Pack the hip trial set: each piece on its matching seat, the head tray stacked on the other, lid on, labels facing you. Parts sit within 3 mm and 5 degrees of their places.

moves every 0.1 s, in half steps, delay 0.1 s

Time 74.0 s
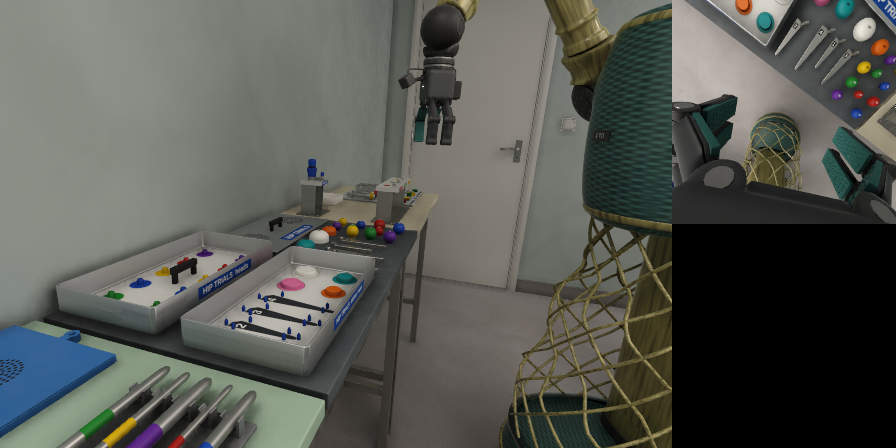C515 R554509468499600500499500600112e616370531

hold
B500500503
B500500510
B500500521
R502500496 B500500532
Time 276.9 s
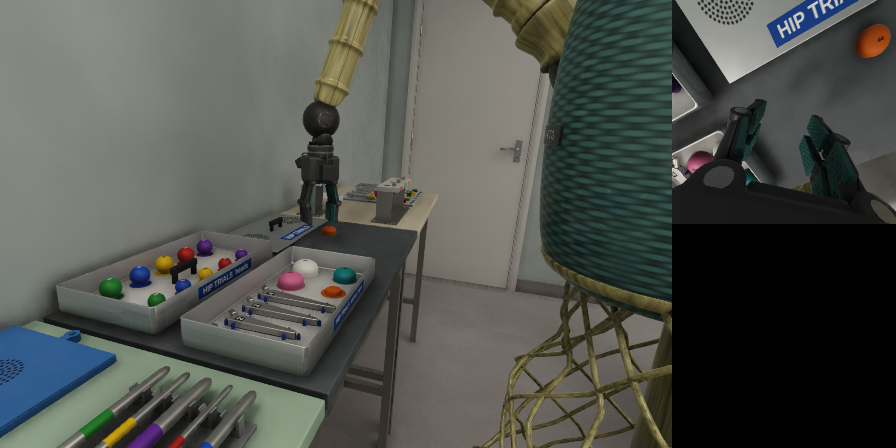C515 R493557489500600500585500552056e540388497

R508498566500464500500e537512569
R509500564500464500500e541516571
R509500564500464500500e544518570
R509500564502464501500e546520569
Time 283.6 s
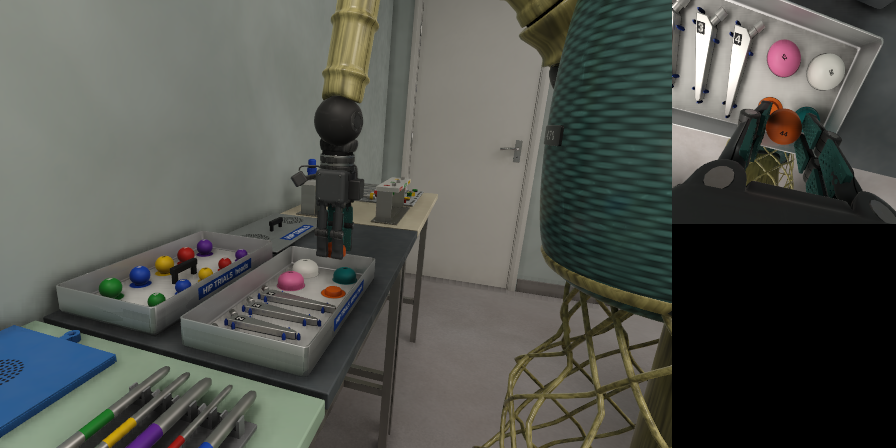C515 R503558426500600501532499595042e526385444

R501518485
R500510496
R500504500
hold
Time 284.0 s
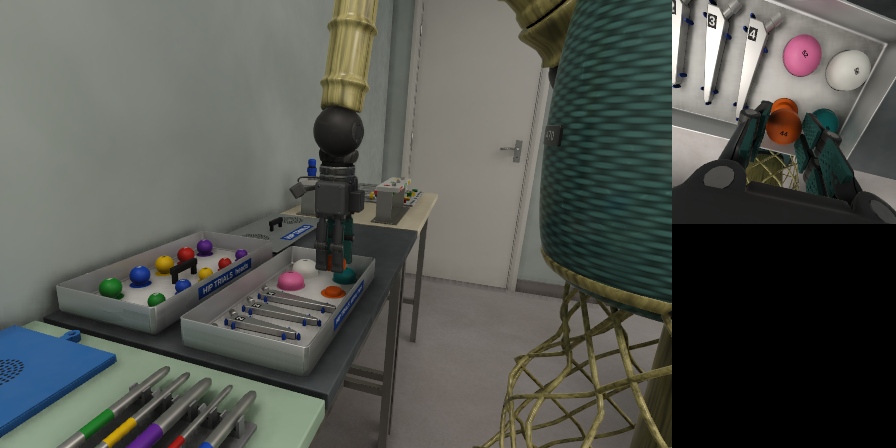C515 R503562423500600500532500595042e524387441

hold
hold
hold
R500512500
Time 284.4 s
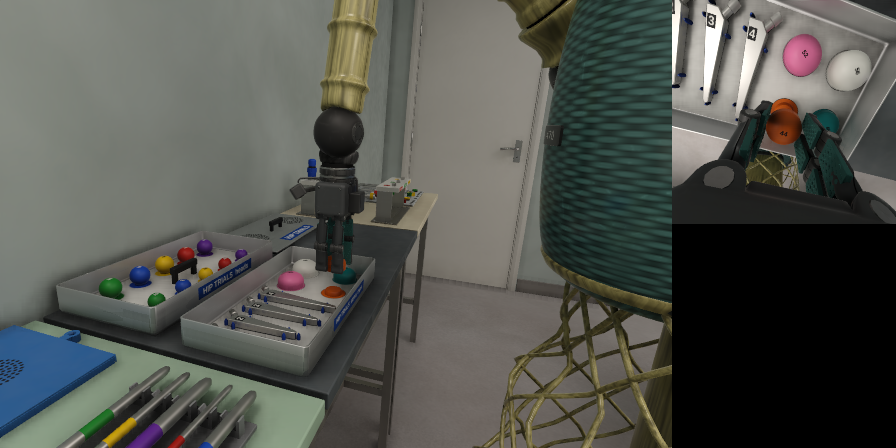C515 R503562423500600500532500595042e524387441

R499526502
R498542499
R498548499
R500542500
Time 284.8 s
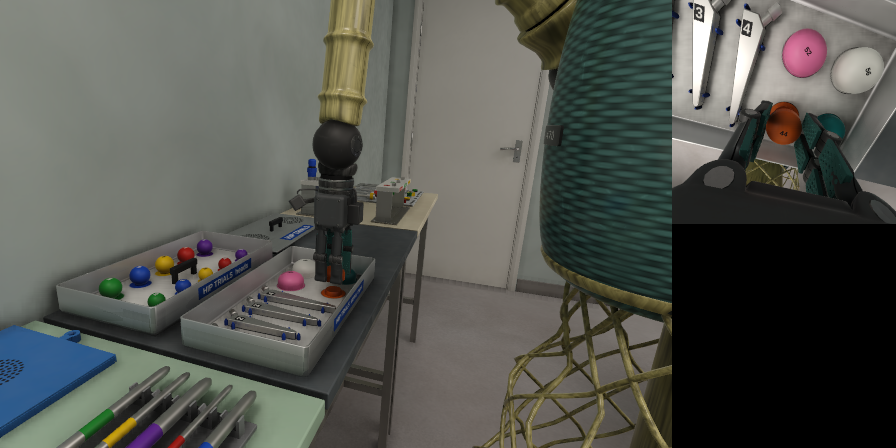C515 R503570423500600500532500595042e519394435

R502530501
R500518500
R500512500
hold
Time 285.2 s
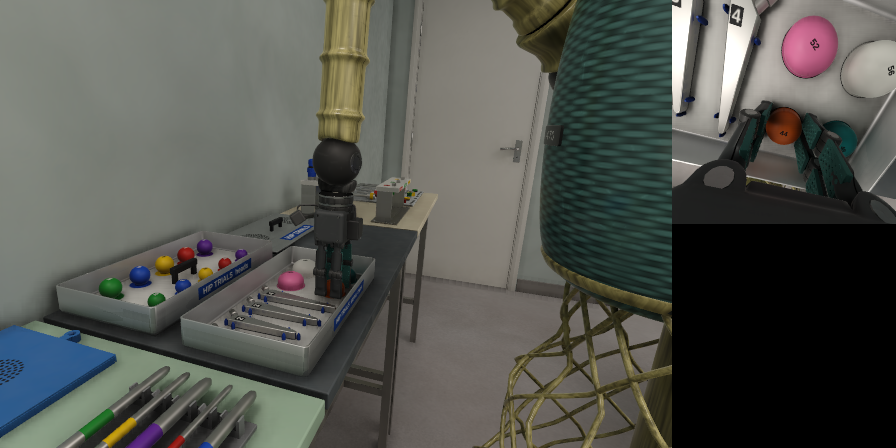C515 R503575423500600500532500595042e516397432

hold
hold
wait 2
R500500500500500500510
R500500500500500500507
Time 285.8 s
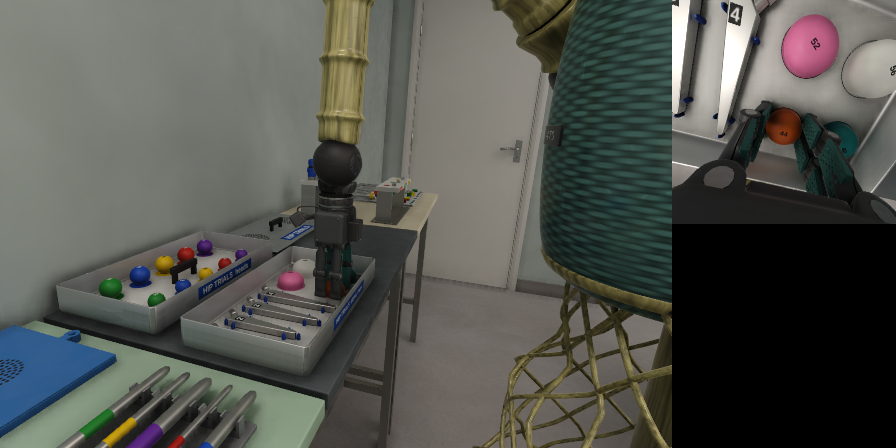C515 R503575423500600500532500595042e516398431

hold
R500500500
hold
hold
R500488500
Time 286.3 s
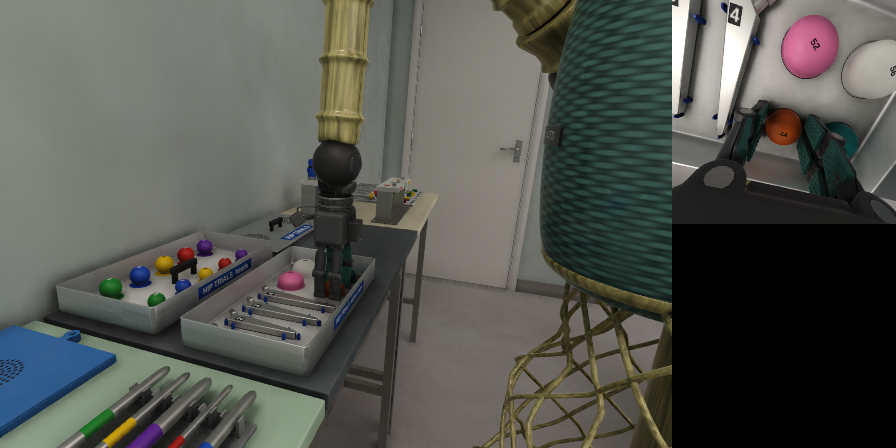C515 R503575423500600500532500595049e516398431

R500470500
R500446500e530454544
R496428500500502500480e541444567
R475432501500514500500e537454580
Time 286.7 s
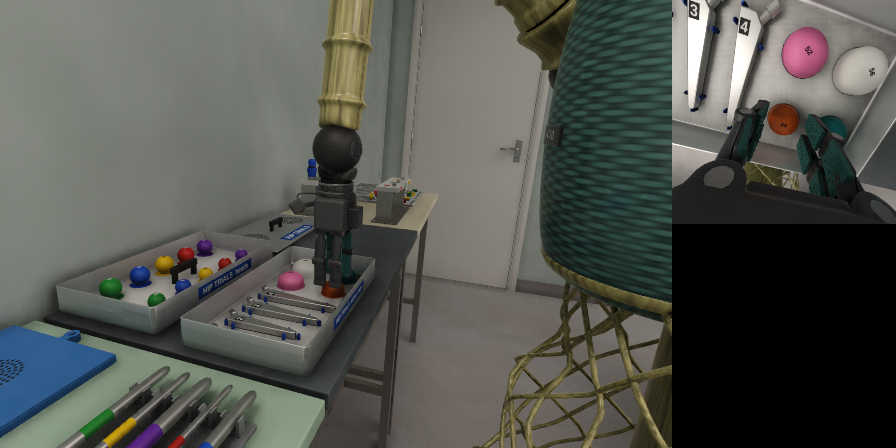C515 R502565423500600500533500594049e522389439

R451448505500526500500
R439468506500536500500
R438484503500538500500
R443494503500538500500
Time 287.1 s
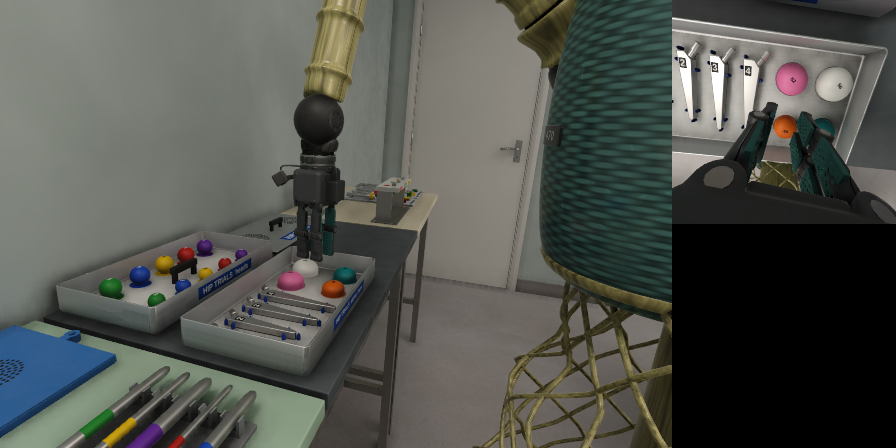C515 R491557425500600500554500584029e525386450

R444496506500538500500
R444498506500538500500
R443500503500538500500e486518506
R441500502500538500500
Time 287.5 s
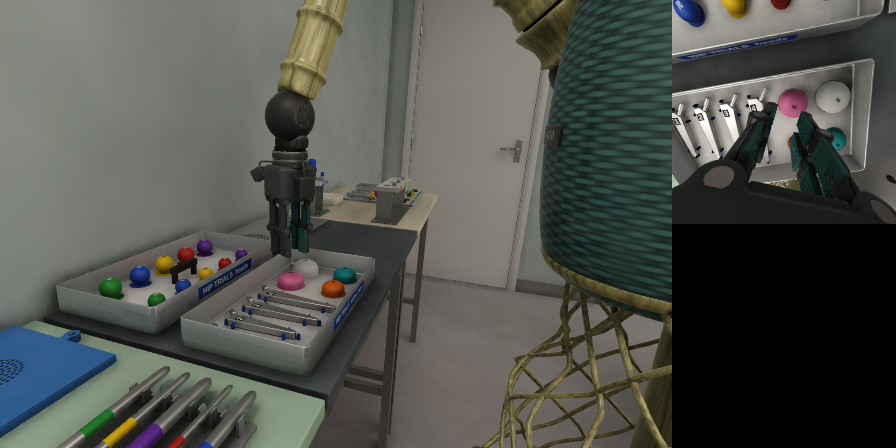C515 R479556426500600500575500566029e522390452

R442500505500538500500
R444500506500538500500
R443500503501538503500
R443500503501538503500
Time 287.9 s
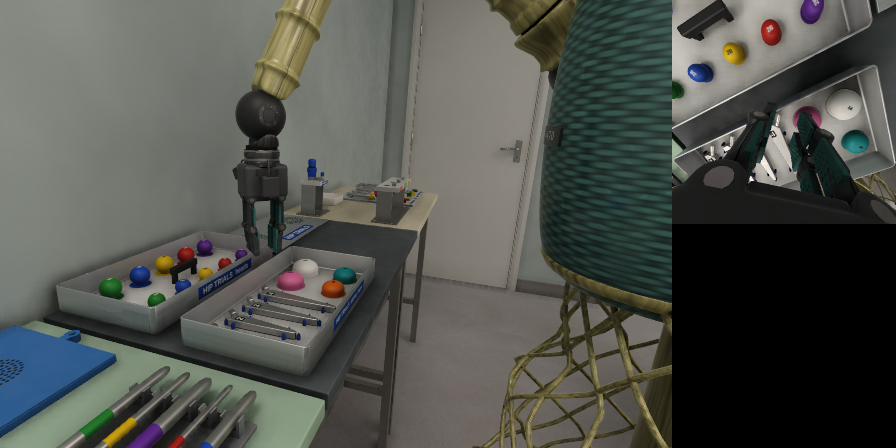C515 R466556427500600500591500542029e519393451

R442500505500538500500e484518492
R442500505500538500500e483520494
R442500505500538500500e486520489
R445500504502538501500e486522484
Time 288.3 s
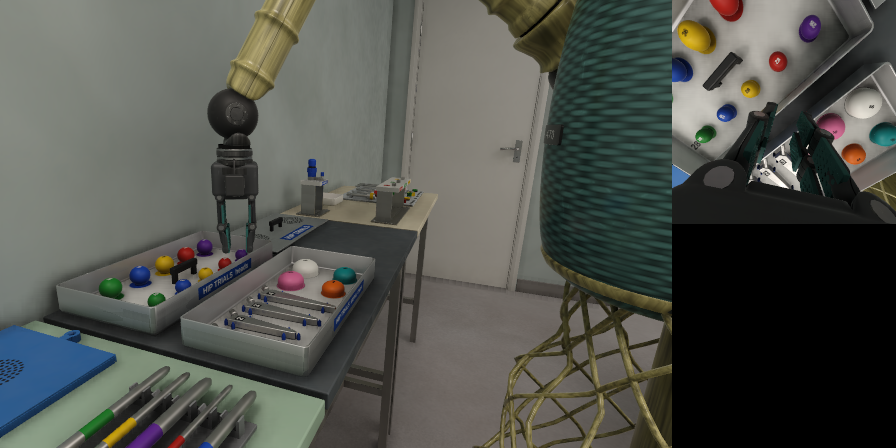C515 R454556428501600500599499514029e516398449

R443500503501538503500e484522483
R442500505501538503500
R444504506500536500500
R442506505500536500500
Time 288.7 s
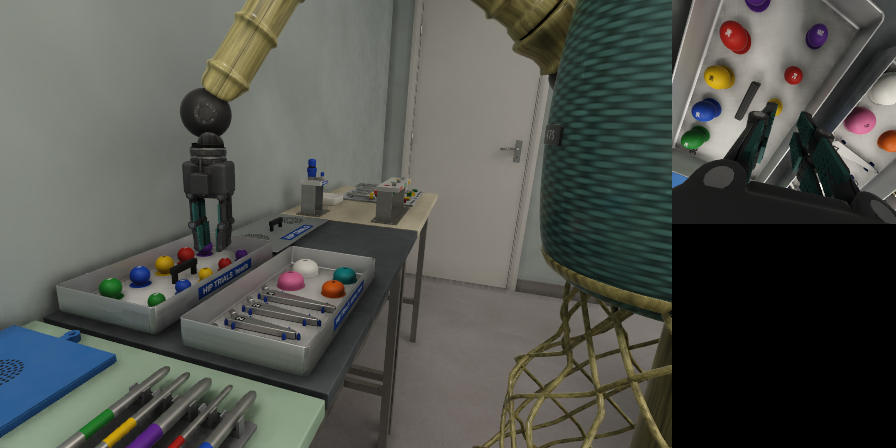C515 R443557429500600500599500489029e513401447

R439508506500534500500
R447516503501524503500
R460520505501512503500
R477518502
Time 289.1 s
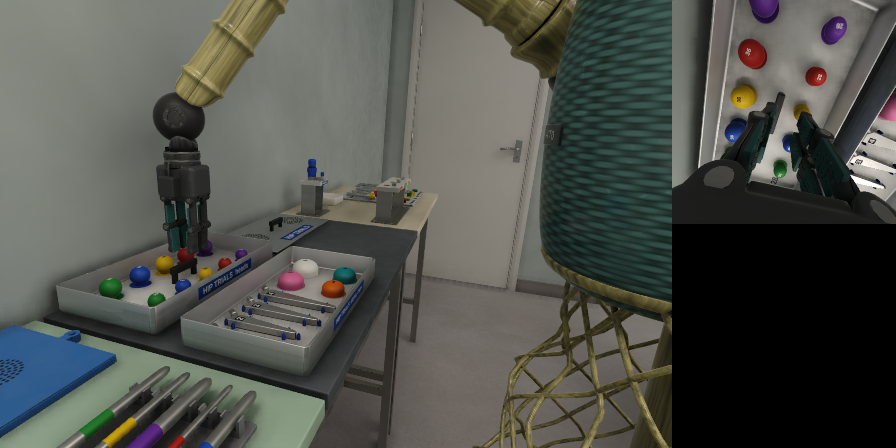C515 R431559430500600500595500469029e508409443

R490512502
R500506500500500500500
hold
hold
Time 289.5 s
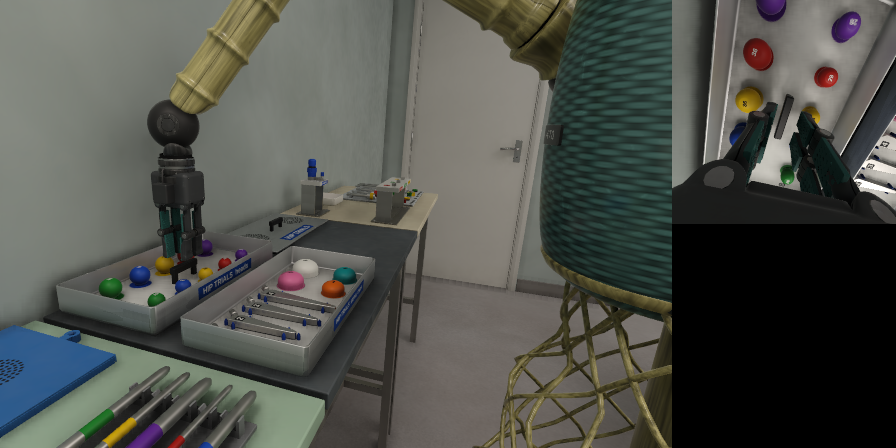C515 R429562430500600500595500468029e506413443

R500500500
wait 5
R500500500
hold
hold
R499512502
R499526502e490520506
R499536502e488526507
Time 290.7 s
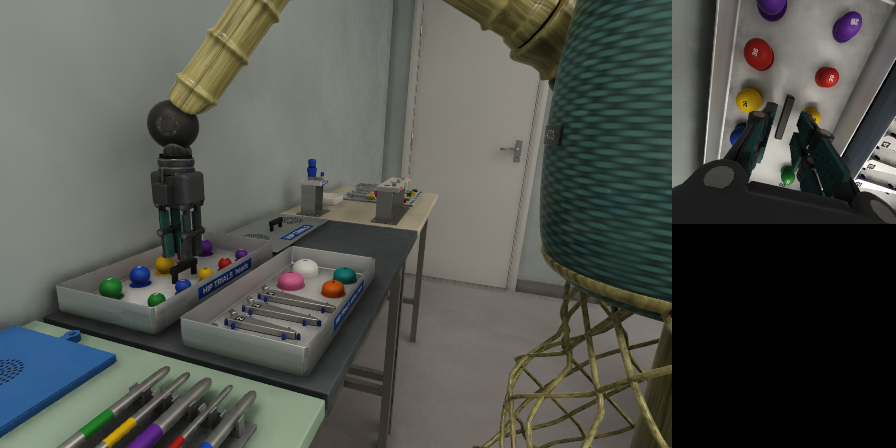C515 R429563431500600500595500468029e505415443

R500536500
R503528499
R503516499
hold
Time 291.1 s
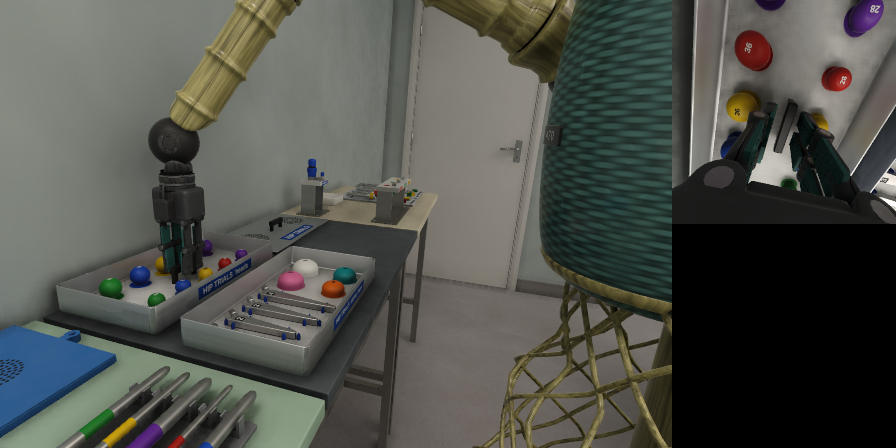C515 R429570431500600500595500468029e503419443

R500502500
R500500500500500500471
hold
hold
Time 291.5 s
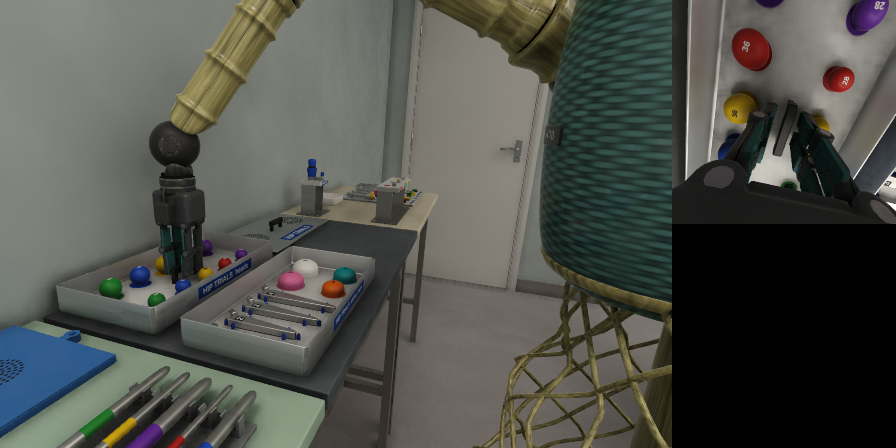C515 R429571431500600500595500468023e503419443

R500500500
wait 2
R500494500
R503484499
R505460498
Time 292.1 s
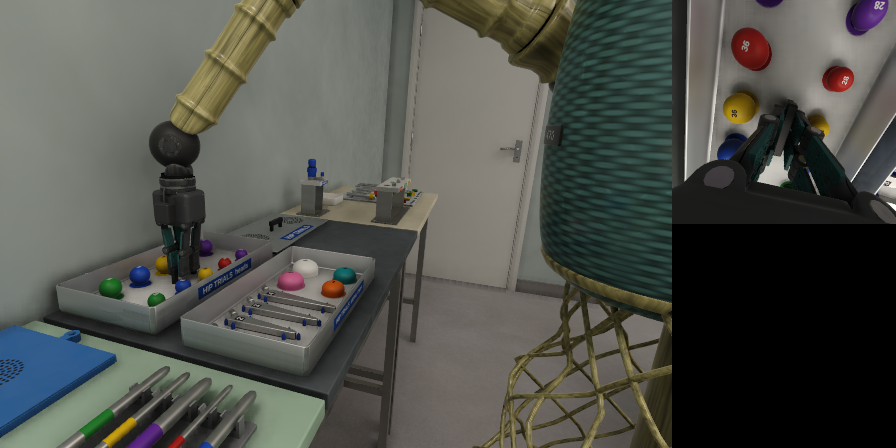C515 R429571431500600500595500468012e503419443

R511436496
R528418489
R549422482
R573446473e540432486
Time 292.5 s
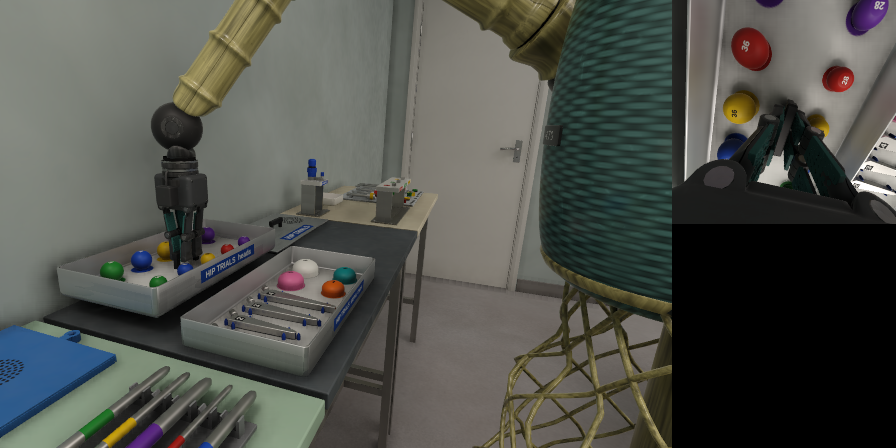C515 R433559429500600500595500468012e510406442

R593472469e538442481
R601488467e535450473
R602492465e534456467
R602492465e533460465
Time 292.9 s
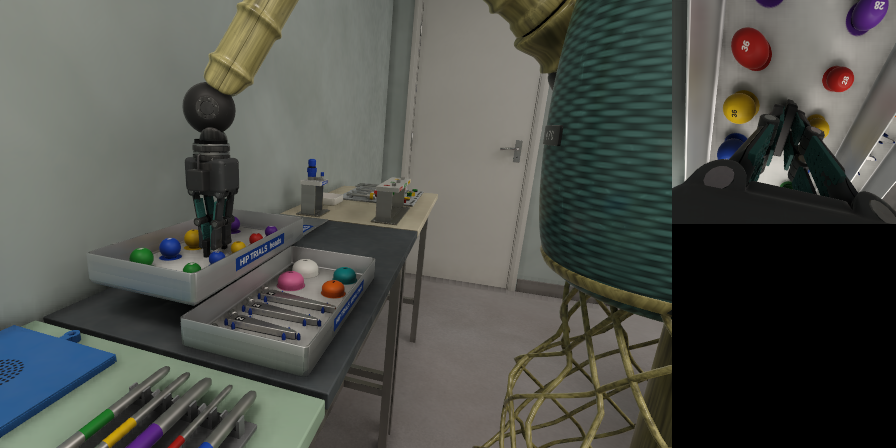C515 R449554424500600500595500468012e516397438

R601492467e533464465
R595492469e531468464
R588494470e528474465
R577496475e524482469
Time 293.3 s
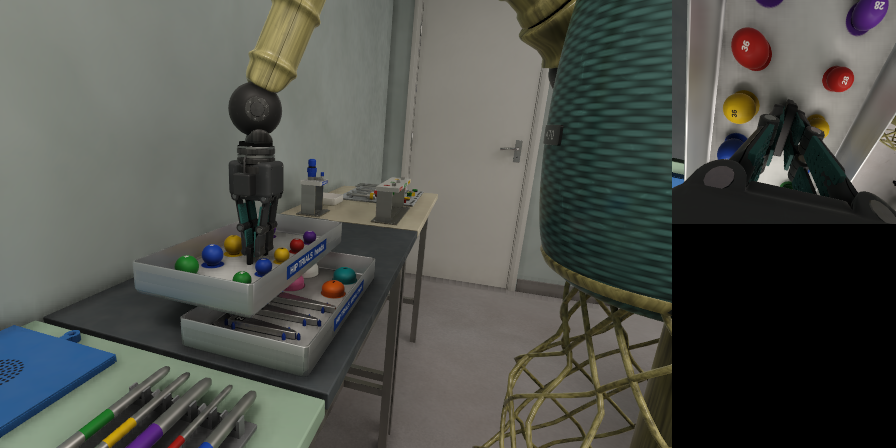C515 R473554416500600500595500468012e524387429

R564500478e518488473
R548502483e511496478
R532504489e505500485
R518502495e502504492
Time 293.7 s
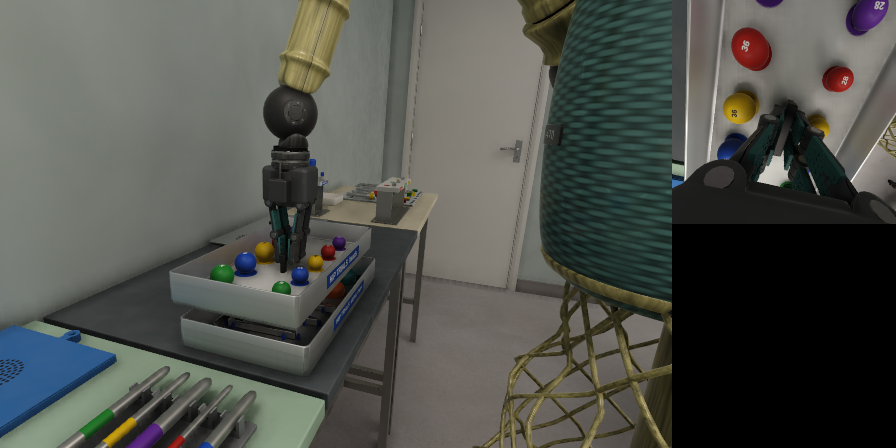C515 R485556411500600500595500468012e527386424

R505500498e500504496
R500498500e499502497
Re499502497
hold
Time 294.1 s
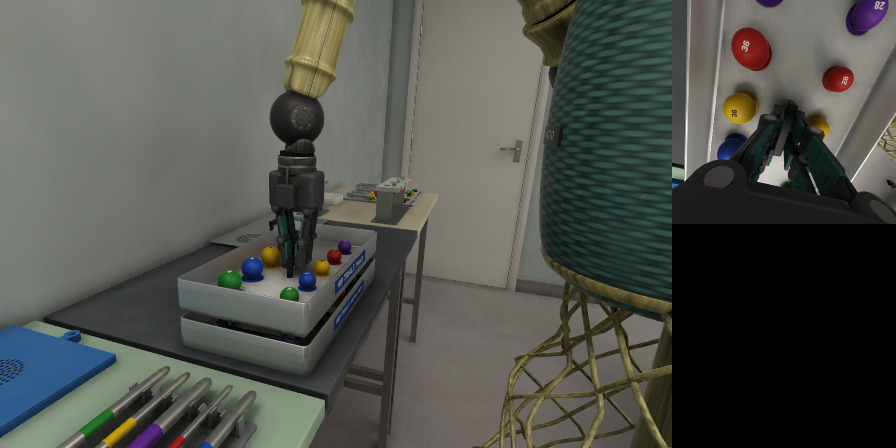C515 R487557411501600500595499468012e526386423

hold
hold
R501500498
R503506499499498497500
R503508499
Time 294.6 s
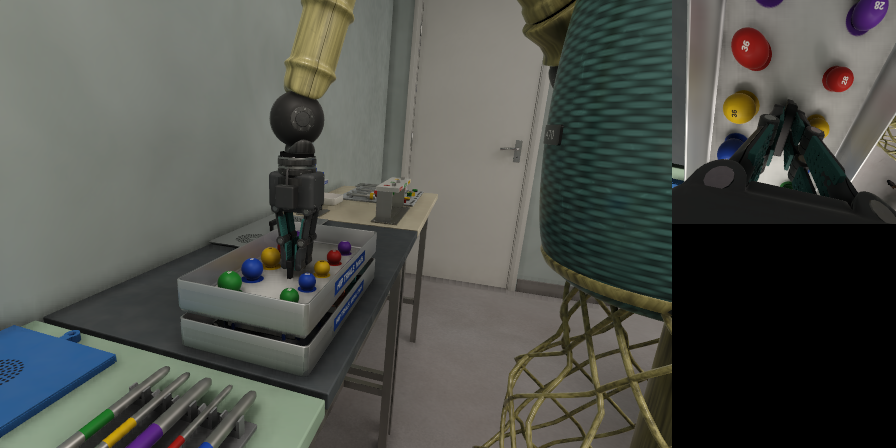C515 R487558411500600500595500468012e526387423

R500506500
hold
hold
hold
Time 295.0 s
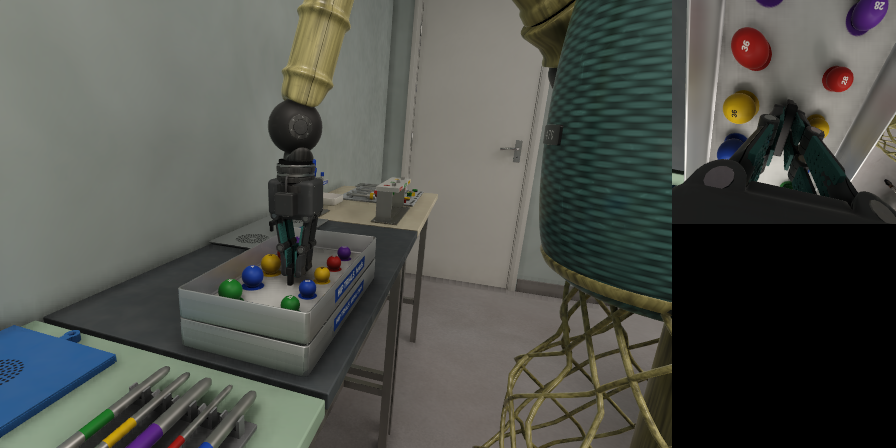C515 R487560411502600499595498469012e524389424

hold
hold
R501500498500500500514
hold
hold
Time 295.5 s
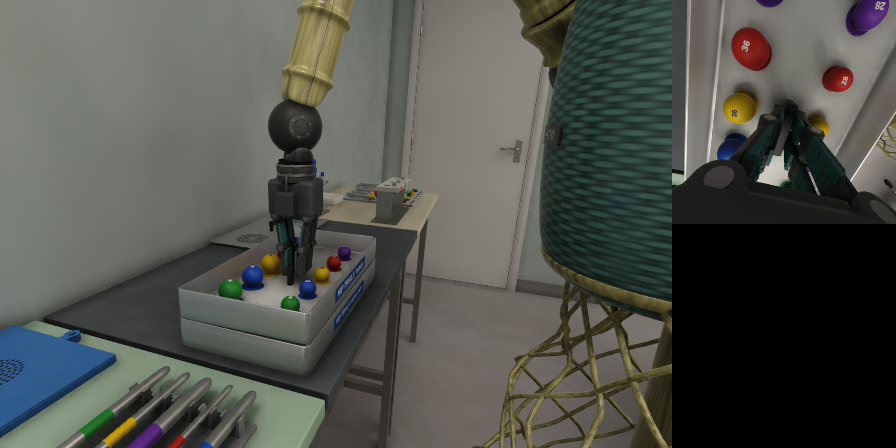C515 R487560411502600499595498469024e524389424

R502500501
hold
hold
hold
R500486500
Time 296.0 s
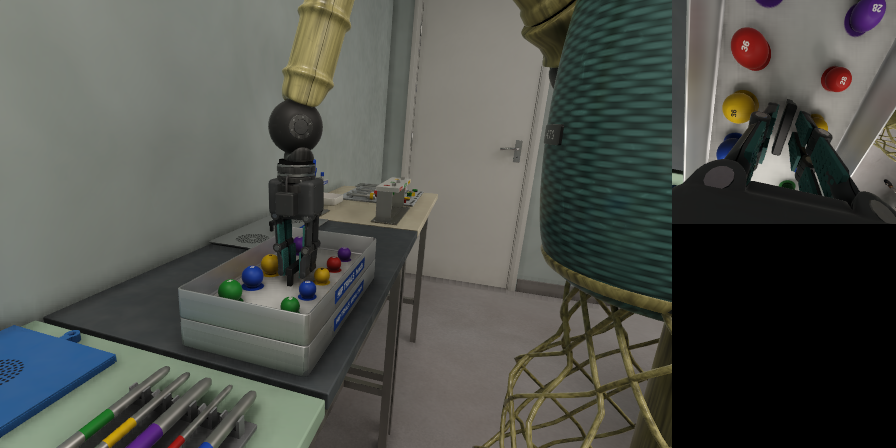C515 R487560411502600499595498469026e524389424

R499470502
R498450513
R495440529500500500503e534458541
R485452562e522468564
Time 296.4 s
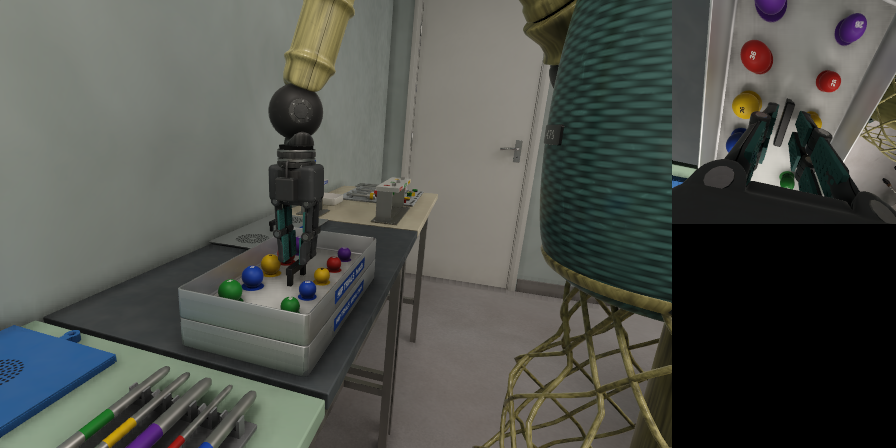C515 R486551414502600499595498469029e529382428

R477476593e506486579
R473492607e497498583
R472498609e496504582
R474498608e497506579
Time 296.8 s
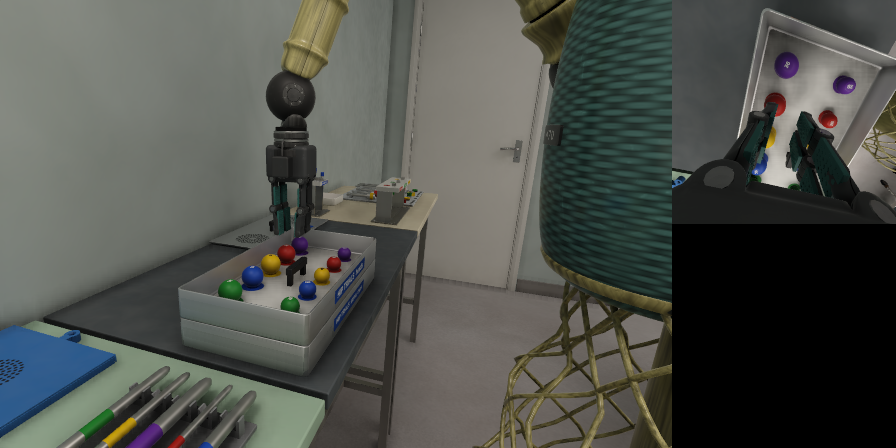C515 R482548432502600499595498469029e530380442

R474498608e500508578
R474500608e501510576
R474500608502500501500e502512574
R474500608e503512575
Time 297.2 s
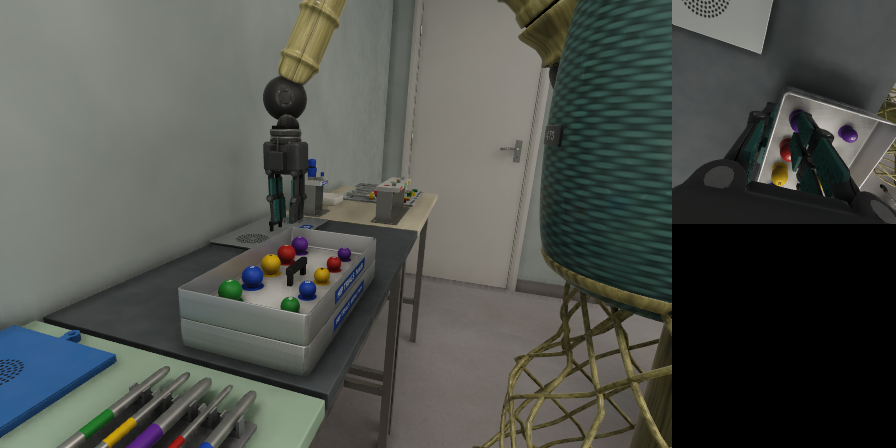C515 R475548459502600499595498469029e530383464

R473498607e506514574
R473500607501500503500
R474502608
R474500608
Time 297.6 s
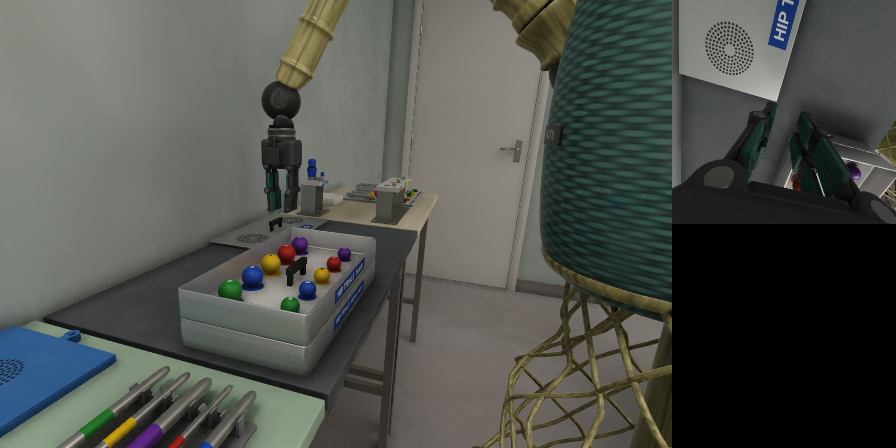C515 R470548482501600499595499468029e532387481

R473498607e511522568
R473498607e511526568
R474502608e511528565
R474506608e507534563
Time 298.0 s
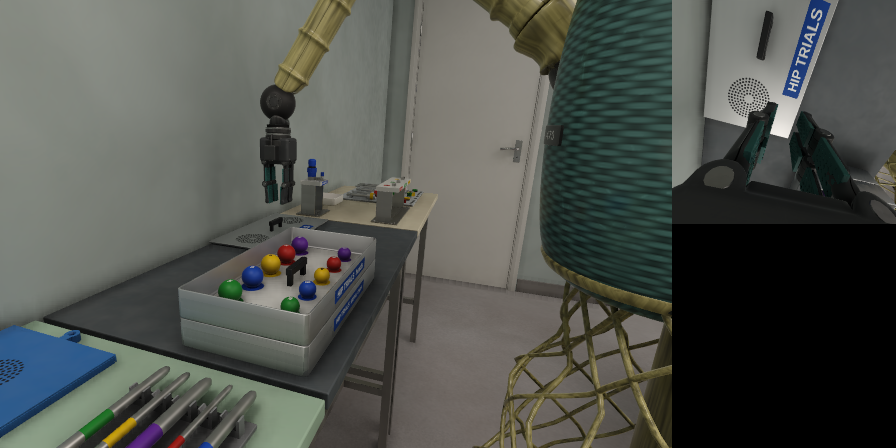C515 R464548506501600499595499468029e534393496

R474514603e504538560
R477530589e496546554
R482544574501500503500e490552544
R488550548e484546528
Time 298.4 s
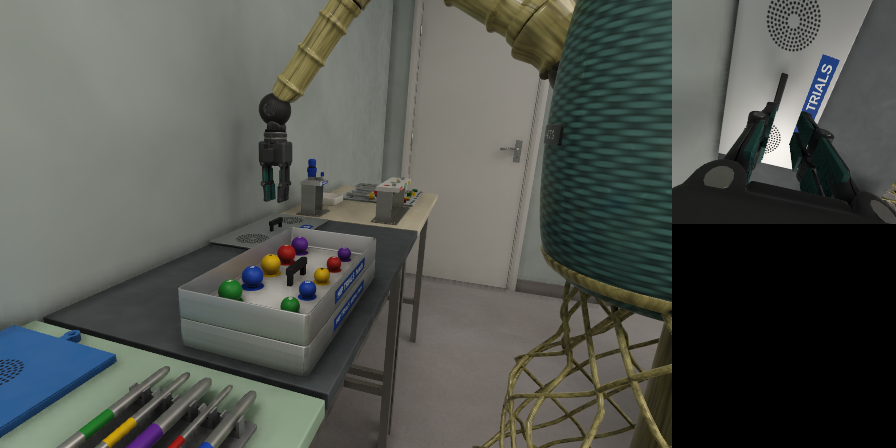C515 R460554525501600499595499468029e534403508

R493544523e482536514
R497530505e487522505
R502518501e493512501
R501506498502500501500e496504498
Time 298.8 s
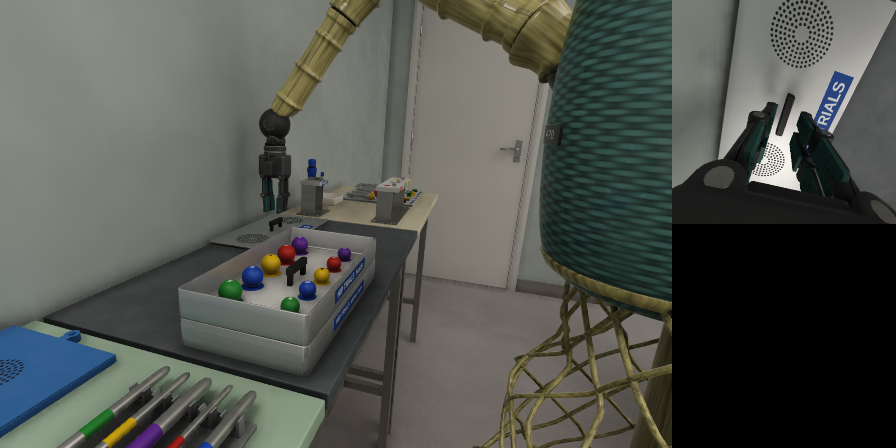C515 R459561529500600499595500468029e532408511

Re499500497
hold
hold
hold
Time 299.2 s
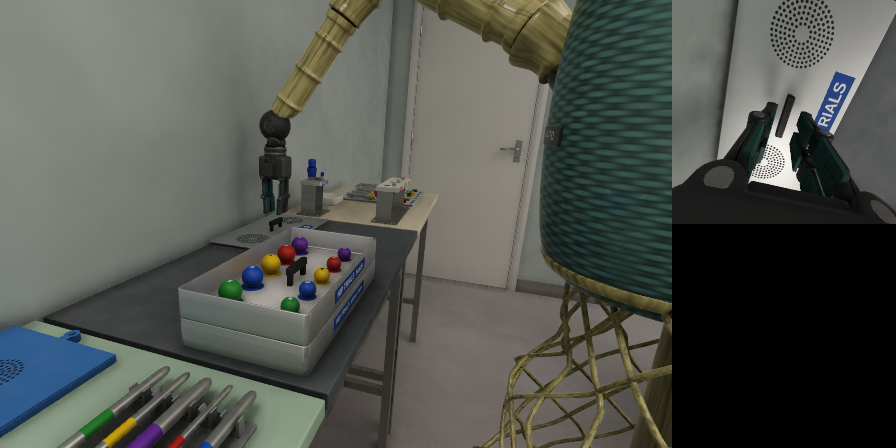C515 R459561529500600500595500468029e531409511

hold
R501514498500502500500
R500530500
R502540501
R502540501
